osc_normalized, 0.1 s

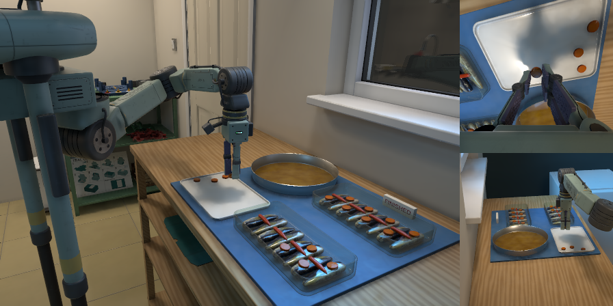R 526 -237 84, 0 0 -100, 45 89 0, 20. Base. Camera -75 -880 451, 63 70 -34, 74 -67 0

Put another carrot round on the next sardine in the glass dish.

[-0.032, -0.139, 0.000, 0.004, 0.001, -0.016, 0.69, 0.000, 0.000, 0.000]
